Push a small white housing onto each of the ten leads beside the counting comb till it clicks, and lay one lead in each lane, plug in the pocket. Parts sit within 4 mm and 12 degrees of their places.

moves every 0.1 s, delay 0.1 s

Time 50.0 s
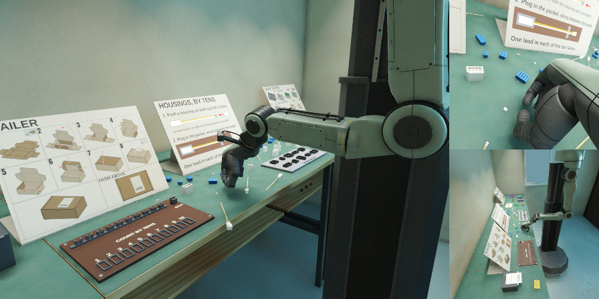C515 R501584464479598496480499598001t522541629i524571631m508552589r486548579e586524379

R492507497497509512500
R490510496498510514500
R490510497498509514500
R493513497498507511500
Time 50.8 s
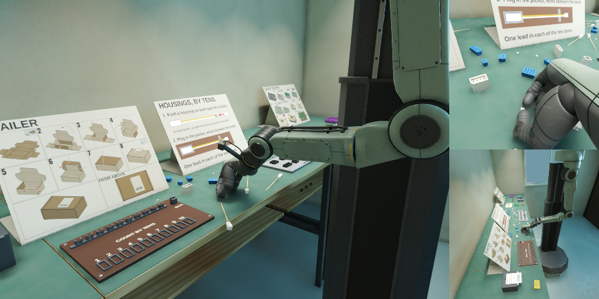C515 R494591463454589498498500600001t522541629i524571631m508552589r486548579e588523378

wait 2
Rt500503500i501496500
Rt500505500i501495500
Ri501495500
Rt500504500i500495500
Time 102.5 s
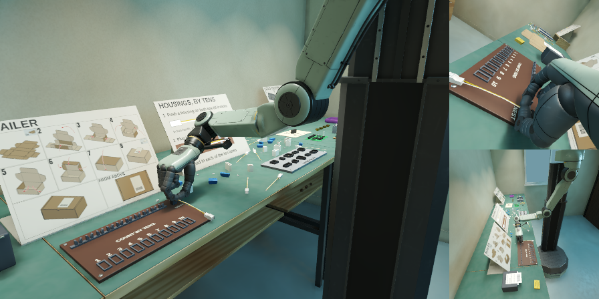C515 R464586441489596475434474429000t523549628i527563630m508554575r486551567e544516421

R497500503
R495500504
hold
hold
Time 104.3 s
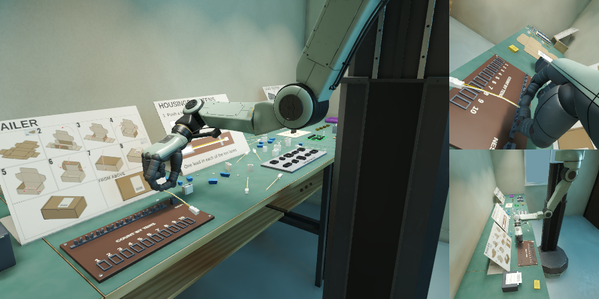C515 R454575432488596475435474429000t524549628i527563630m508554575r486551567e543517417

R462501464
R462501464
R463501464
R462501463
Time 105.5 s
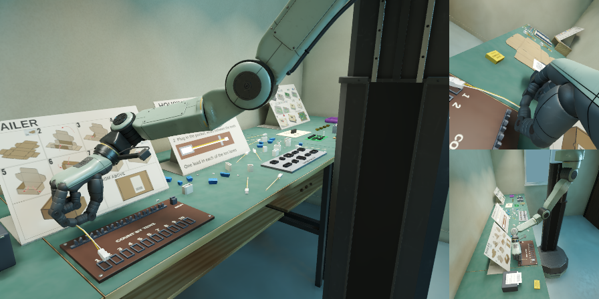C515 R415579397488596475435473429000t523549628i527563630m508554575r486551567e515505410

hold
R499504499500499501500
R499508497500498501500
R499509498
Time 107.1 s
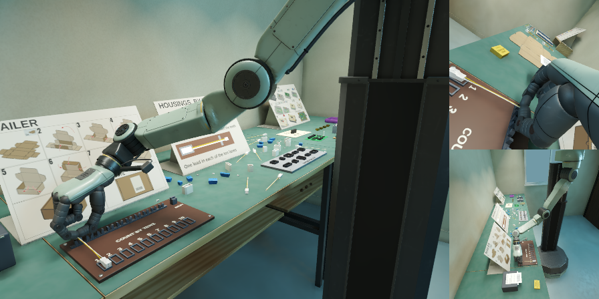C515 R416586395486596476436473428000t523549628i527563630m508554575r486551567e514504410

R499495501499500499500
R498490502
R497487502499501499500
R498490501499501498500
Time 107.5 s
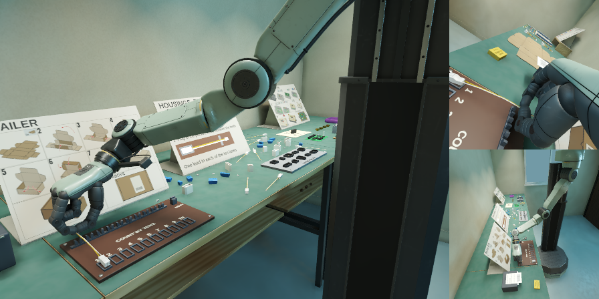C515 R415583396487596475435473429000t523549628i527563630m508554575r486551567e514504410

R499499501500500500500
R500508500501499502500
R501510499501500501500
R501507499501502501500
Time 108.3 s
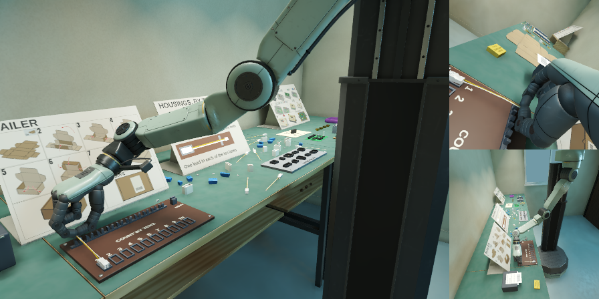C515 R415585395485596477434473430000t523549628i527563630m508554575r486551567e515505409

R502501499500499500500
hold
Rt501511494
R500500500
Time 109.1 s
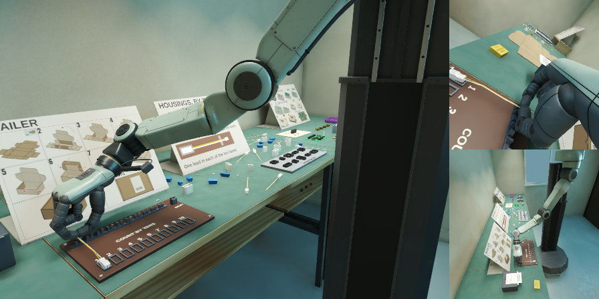C515 R416586395486596476435473429000t523550629i527563630m508554575r486551567e515505409

Rt501508495i500492495
Rt501503499i500497499
Rt500499500i501500500
Ri500501500
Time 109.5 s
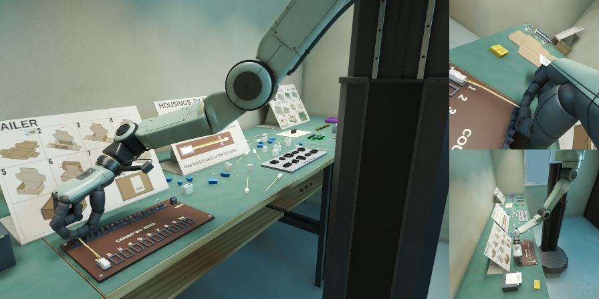C515 R416586395486596476435473429000t523549629i526563631m508554575r486551567e515505409

Rt500499500i500501500
Rt500498500i500502500
Rt500495500i499505500m500499506r500498505
Rt499493500i498507500m500498509r500499506
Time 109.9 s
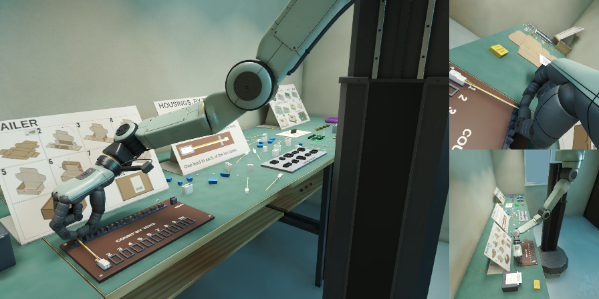C515 R416586395486596476435473429000t523548629i527565631m508554576r486551567e515505409

Ri498505500m500498509r500499506
Rm500500507r500499507
Rt500497500m500501505r500499506
Rr500499504
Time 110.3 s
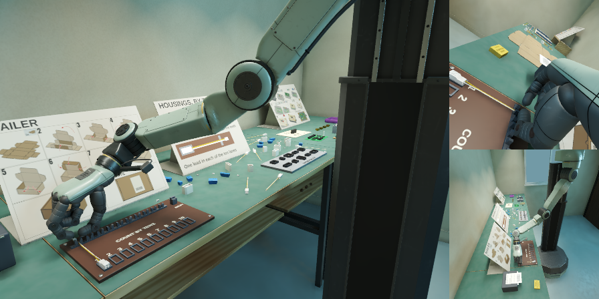C515 R415586395486596477435473429000t522543628i525571631m508552587r486549577e515505409

Rt500497501
Rr500500501
Rm500500501
Rt500497502
hold
R501497500
R502494501t500497501
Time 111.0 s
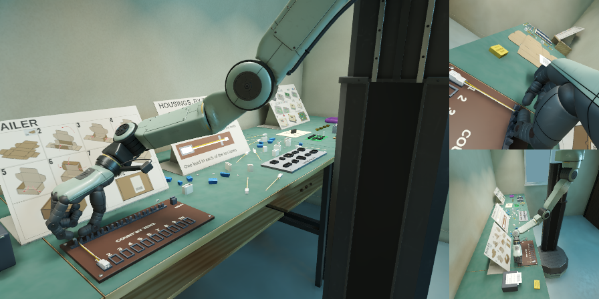C515 R415586395486596477435473429001t522542628i525571631m508552590r486549580e515505409

R503487504t500497501
R504483508501501500500t501500500
R510488521503503499500t500502499
R516495535504504497500
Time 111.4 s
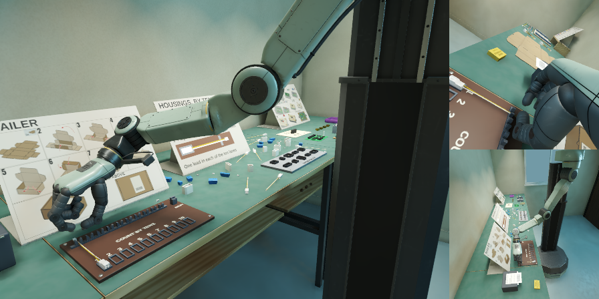C515 R416580397486596477434474430003t522539630i525571631m508552590r486549580e519508409

R520499544504505497500
R522500548505505497500
R523500549505505496500
R522500549505506495500
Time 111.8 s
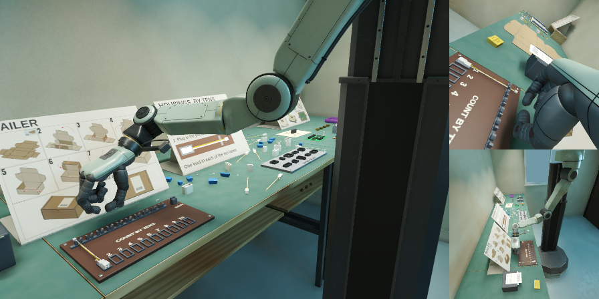C515 R426579415488598485428481433001t522541629i525571631m508553590r486549580e527512412

R522501549505506495500
R522501549506505496500
R522500549506505496500
R521500548505506495500
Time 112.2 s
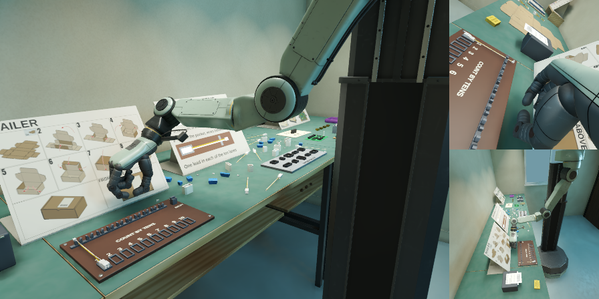C515 R436579437493599493422490439001t522541629i525571631m508553590r486549580e532513417

R518503543504505495500
R515506535504504496500
R509510521
R504513508502501499500
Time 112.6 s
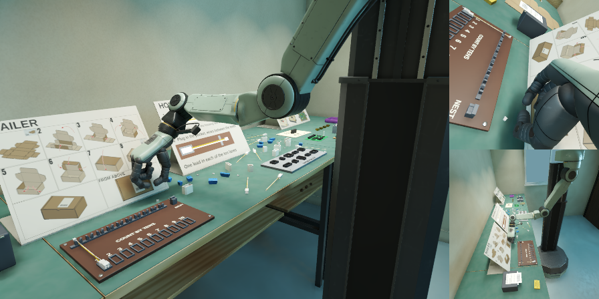C515 R446581455499600499417498445001t522541629i525571631m508553590r486549580e534512423

R501509502
R500503500
hold
hold
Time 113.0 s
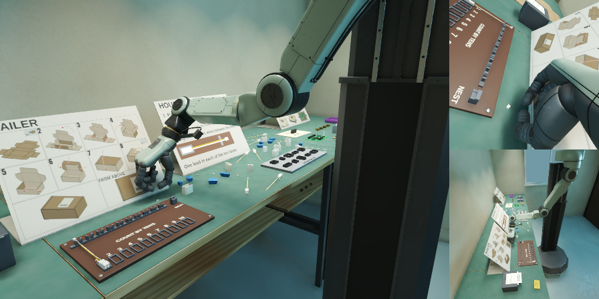C515 R447584458500600500416500445001t522541629i525571631m508553590r486549580e534511424

R503506492
R505513486
R504516488500499500500
R502515493
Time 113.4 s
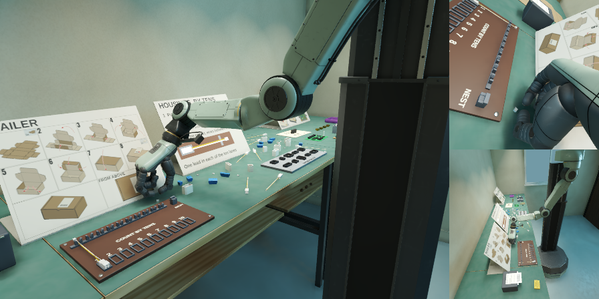C515 R448588454500600500416500445001t522541629i525571631m508553590r486549580e535513422

R501509498
hold
hold
hold
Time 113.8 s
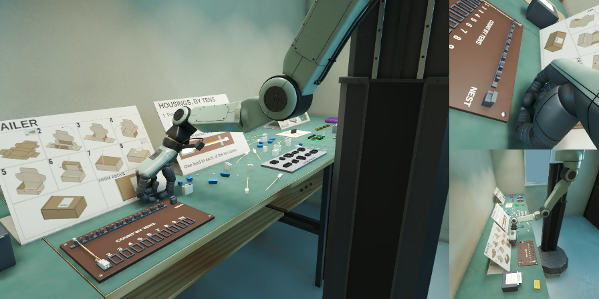C515 R448591453500600500417500445001t522541629i525571631m508553590r486549580e535513421

Rt500503500i500497500
Rt500504500i500495500
Rt500504500i500495500
Rt500504500i500495500
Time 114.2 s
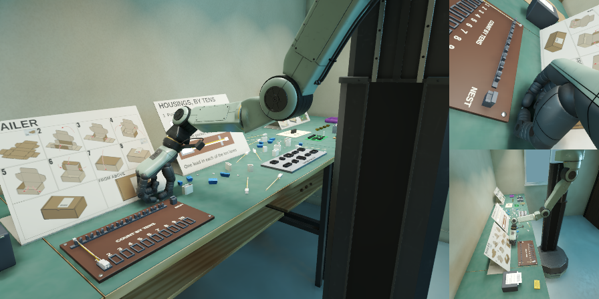C515 R448591453500600500417500445000t522544629i525567631m508553590r486549580e535513421

Rt500504500i501496500
Rt500499499i500499499
Rt501502498i501497498m500500498r500500499
Rt501504497i501496497m500499496r500500496
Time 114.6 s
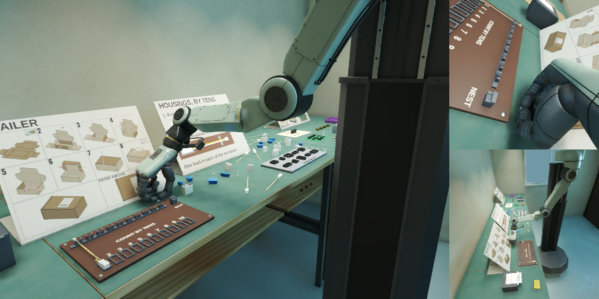C515 R448591453500600500417500445000t522545629i525565631m508553590r486549580e535513421

Rt501506497i501495497
Rm500500496r500500496
R500494499m500500496r500500497
R500483499m500500496r500500497
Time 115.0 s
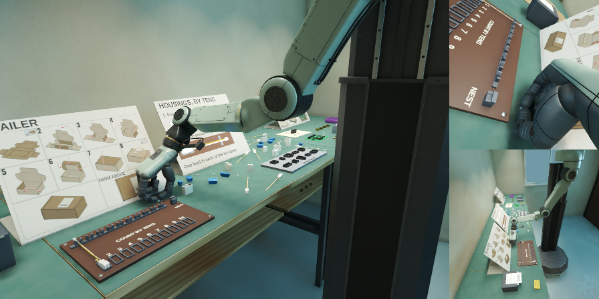C515 R448591453500600500417500445000t522545628i525565630m508552585r486549575e535513421

R506475500500497500500m500500496r500501497
R518473499500491500500
R531480498499483500500m500500496r500501497
R543491497499477499500
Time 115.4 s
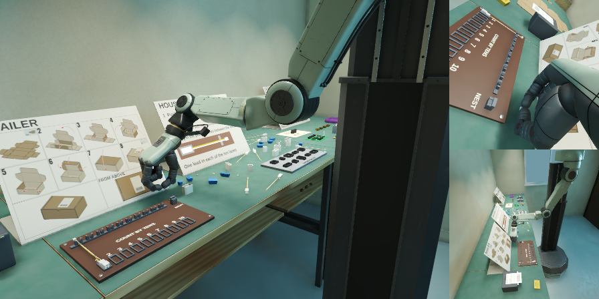C515 R453581452499600501422500437000t522545628i525565630m508552580r486550571e539515420

R549498497500473499500m500501497r500501497
R551501497500472499500
R546505497499474499500
R538513497499479498500
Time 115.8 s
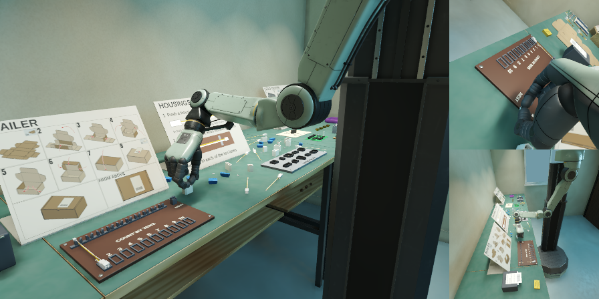C515 R474580450498600501453500412000t522545628i525565630m508553576r486551568e545517419

R525517499499486498500
R511519499
R502515500
R500507500
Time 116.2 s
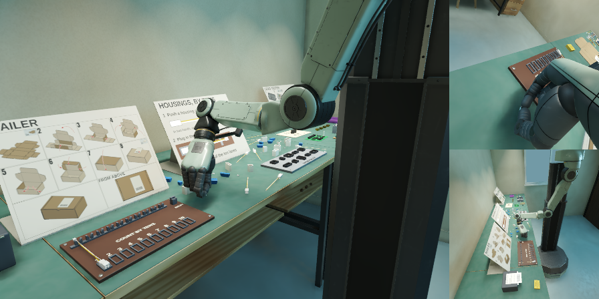C515 R483587449499600500468499405000t522545628i525565630m508553576r486551568e547518418

hold
hold
R500507500
R500513500
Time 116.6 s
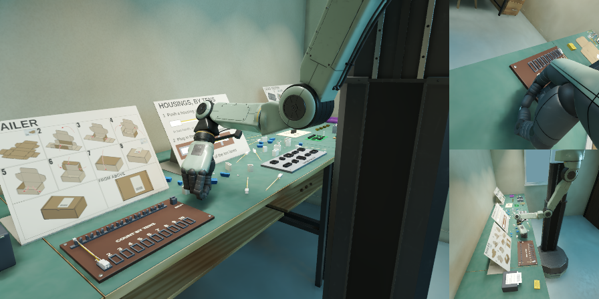C515 R483588449500600500468500405000t522545628i525565630m508553576r486551568e547517419

R500509500
hold
hold
hold
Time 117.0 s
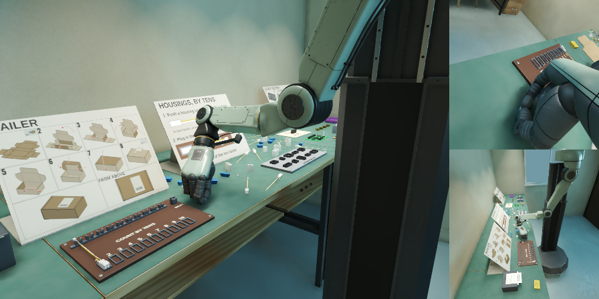C515 R483591449500600500468500405000t522545628i525565630m508553576r486551568e546517419

Rt501505498i501496499m500501499r500501499
Rt500502499i500499499m500501500r500501500
Rt500499500i500501500m500499500r500499500
Rm500499501r500499501
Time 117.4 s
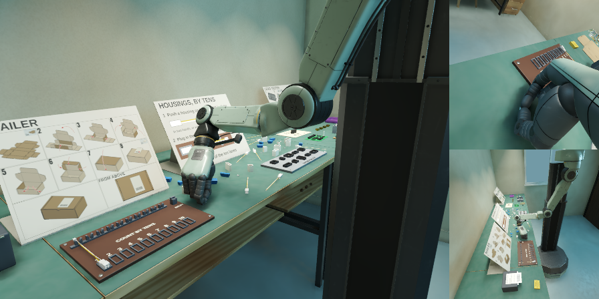C515 R483591449500600500468500405000t522545629i525565631m508554576r486552568e546517419

Rt500498500i500501500
Rt500496500i499505500m500499505r500499504
Rt500497500i499505500m500500507r500499506
Rm500499508r500498508
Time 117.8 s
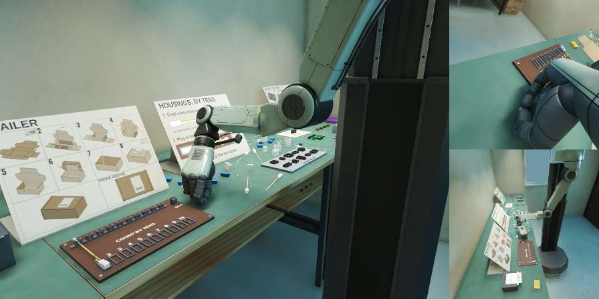C515 R483591449500600500468500405000t522543629i525567630m508552578r486550569e546517419

Rm499500507r500499507
Rm499500505
Rm500500503r500500503
R500497500m500501502
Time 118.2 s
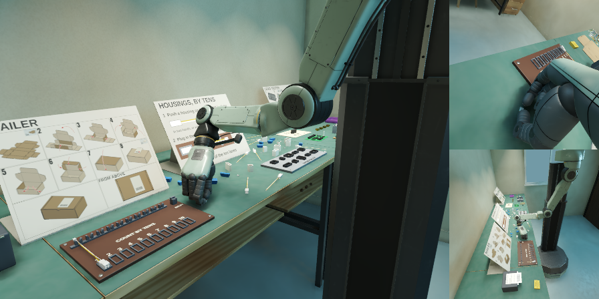C515 R483591449500600500468500405001t522541629i524571631m508552588r486548579e546517419

R500493500
R501485500500502500500
R501479500500506500500
R502484502500515500500
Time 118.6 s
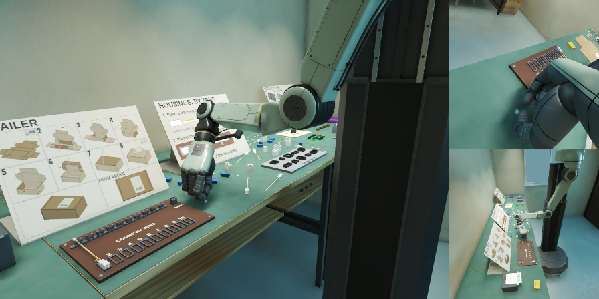C515 R483586449500600500466500406001t522541629i524571631m508553589r486548580e547518418

R502493503500525500500
R502498503500529500500
R502499503500530500500
R502500503500530500500
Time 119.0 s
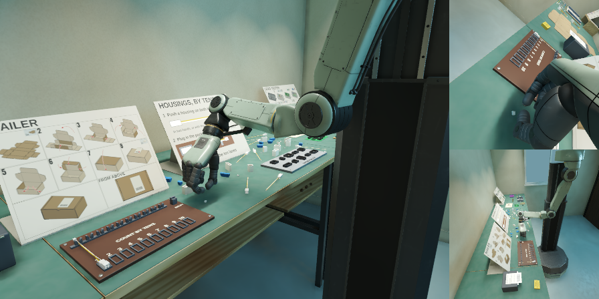C515 R484583451500600500434500425001t522541629i524571631m508553589r486548580e554521413

R503500503500530500500
R503500503501530501500
R502501503501529501500
R502501503500529500500
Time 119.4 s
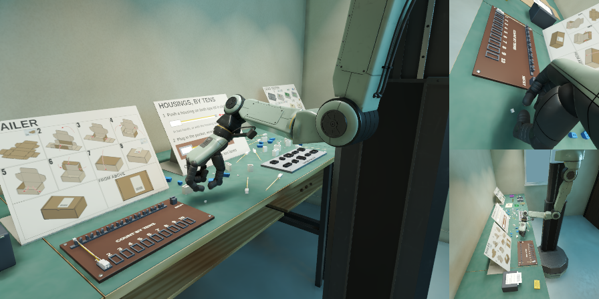C515 R485583452500600500407500463001t522541629i524571631m508553589r486548580e564524403

R502500503501530500500
R502500503501530500500
R503501502501528501500
R502503502501525501500
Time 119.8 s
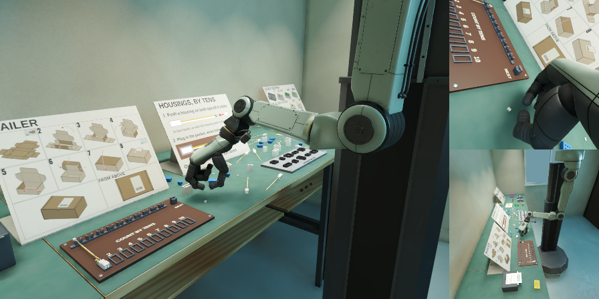C515 R486583454500600499400500508001t522541629i524571631m508553589r486548580e571525393

R501505502501520500500
R501503501501511500500
hold
hold
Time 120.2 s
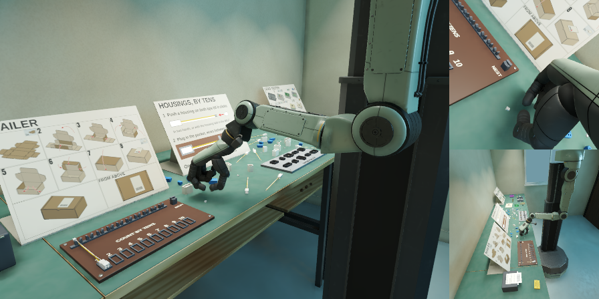C515 R487584454500600500405500531001t522541629i524571631m508553589r486548580e576525387

hold
R497507492500501500500
R495514486500503500500
R496516487
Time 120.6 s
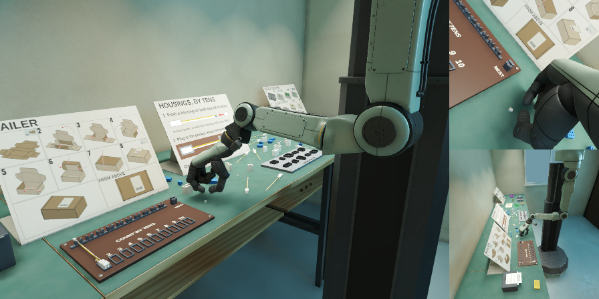C515 R486586452500600500405500533001t522541629i524571631m508553589r486548580e577525387

R498515492500501500500
R499510497
hold
hold
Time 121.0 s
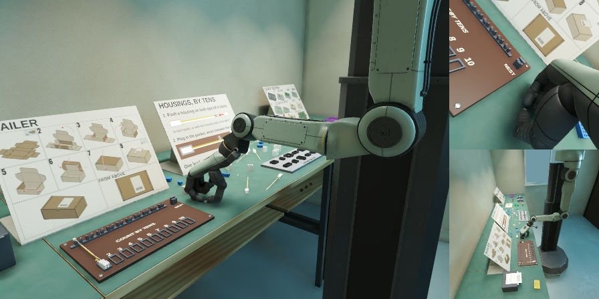C515 R485592449500600500406500534001t522541629i524571631m508553589r486548580e578525386

hold
Rt500502500i500498500
Rt500505500i500495500
Ri501495500
Rt500504500i501495500
Rt500503500i501495500
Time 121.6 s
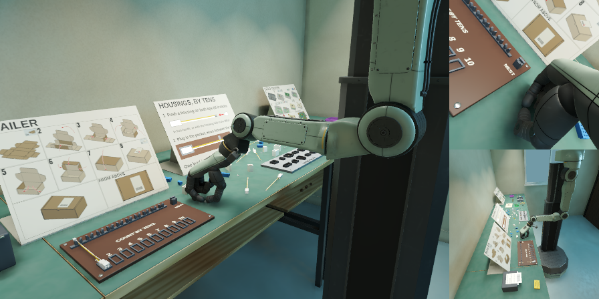C515 R485591449500600500406500534000t522545629i525567631m508553589r486548580e578525386

Rt500499500i500499500
Rt500501499i500498498r500500499
Rt501503498i501496497m500500497r500500497
Rt501506497i501495497m500500496r500500496
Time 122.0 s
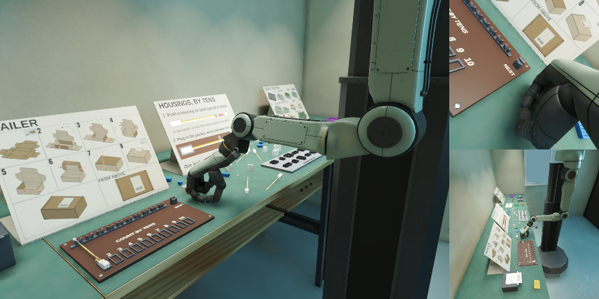C515 R485591449500600500406500534000t522545629i525565631m508553589r486548580e578525386

Rm500500496r500500496
R500498500i501494497m500500496r500500497
R500489500m500500496r500500497
R499479500500499500500m500500496r500501497
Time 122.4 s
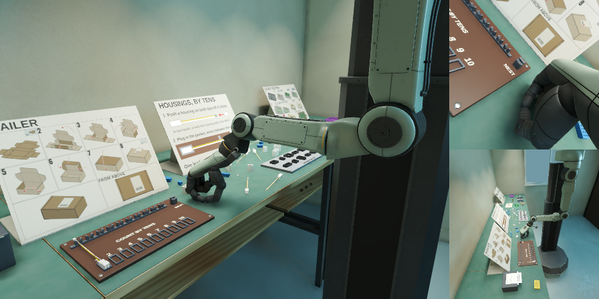C515 R485591449500600500406500534000t522546629i525565631m508553584r486548575e578525386

R494474499500493500500m500500496r500501497
R488475498500486500500m500500496r500501497
R483485498499479500500
R479494498499474499500m500501497r500501497
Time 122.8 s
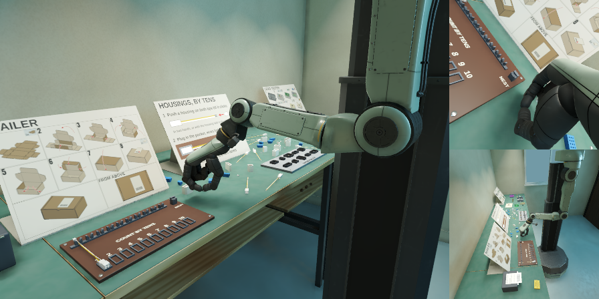C515 R482581449500600501403499524000t522545629i526565631m508553579r486550571e576525388

R478498498500472499500
R478499498500472500500
R478500498499472500500r500501499
R478500497499472500500
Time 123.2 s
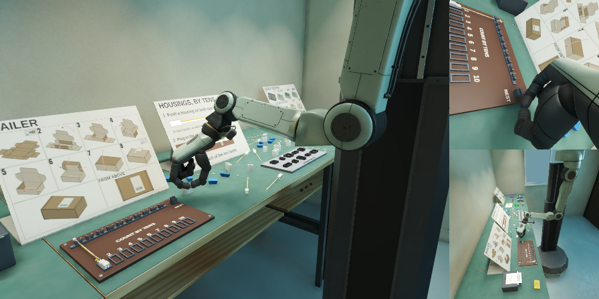C515 R473579448500600501401501483000t522546629i526565631m508554576r486551568e564524399

R478500498499473500500
R479500498499474500500
R483502498499479500500
R488504498499486500500
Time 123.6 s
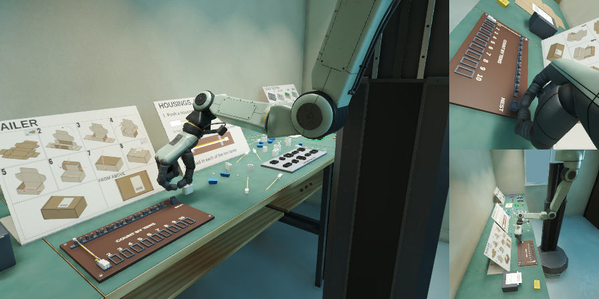C515 R463580447500600501417501444000t522546629i526565631m508554576r486551567e550520411

R494502499500493501500
hold
R501500499500500500500
hold
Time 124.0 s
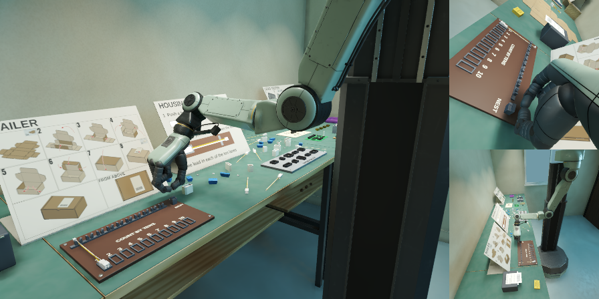C515 R460581447500600500426500433000t522546629i526565631m508554576r486551567e544518415

hold
hold
R504503495
R508506490
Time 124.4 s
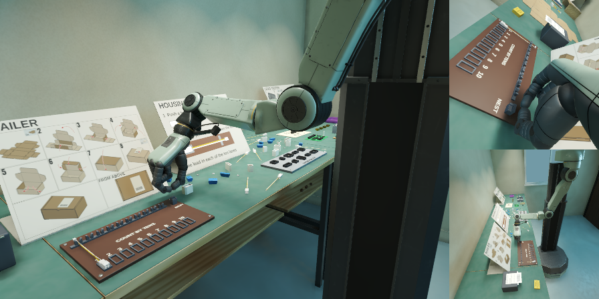C515 R460581447500600500425500433000t522546629i526565631m508554576r486551567e544518415

R508506489
R506505491
R503506495
R500507499
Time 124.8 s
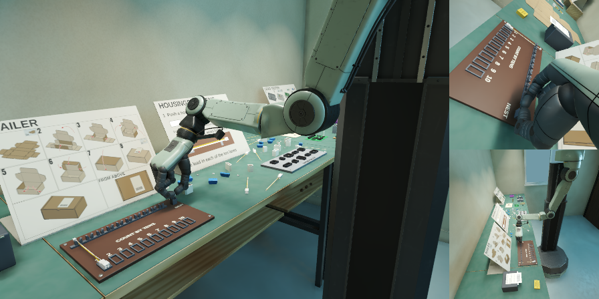C515 R463583442500600500425500433000t522546629i526565631m508554576r486551567e548520412

R499505501
R499502501
R499500501
hold
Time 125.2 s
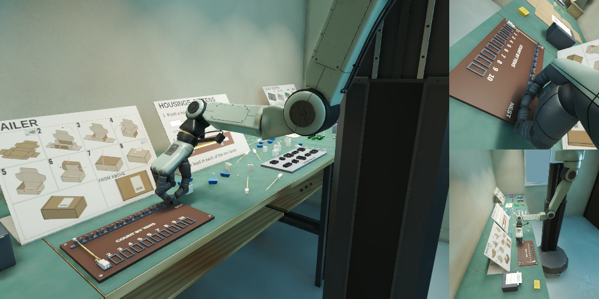C515 R463585442500600500425500433000t522545629i526565631m508554576r486551567e548520412

hold
hold
Rt501505498i500496498
Rt500502499i500499499
Rt500499500i500501500
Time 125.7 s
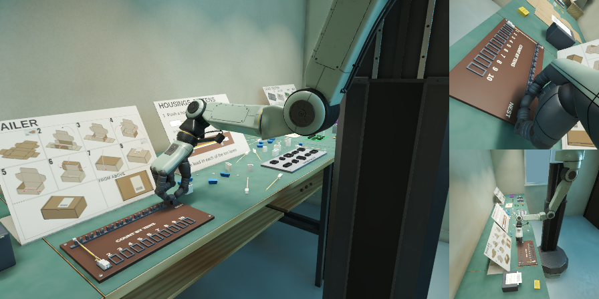C515 R463585442500600500425500433000t522545629i525565631m508554576r486551567e548520412

hold
Rt500498500i500501500
Rt500498500i500502500
Rt500497500i500504500
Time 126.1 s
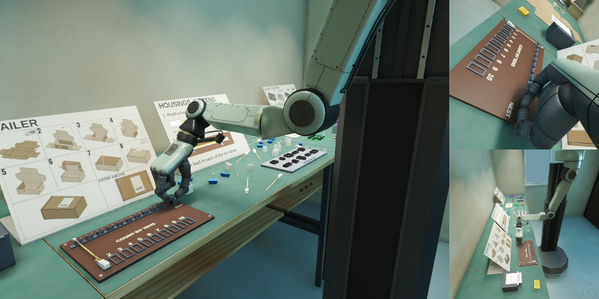C515 R463585443500600500425500433000t522544629i525566631m508554576r486551567e548520412

Rt500494500i499508500m500499504r500499503
Ri499506500m500500507r500497507
Rm500500507r500497508
Rt500499500i499501500m500500507r500499507
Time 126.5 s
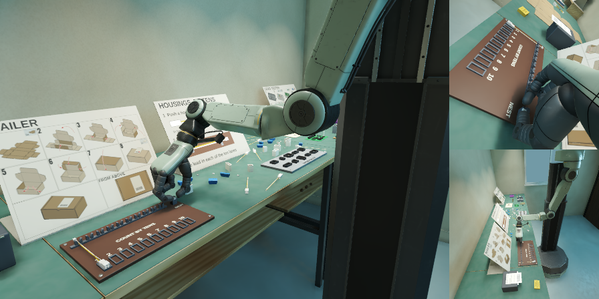C515 R463585443500600500425500433005t522539629i525573631m508553580r486550571e548520412

R500500500t500501500m500499506r500500505
Rm500499505
R500497500m500500502r500500502
R501493499m500500501
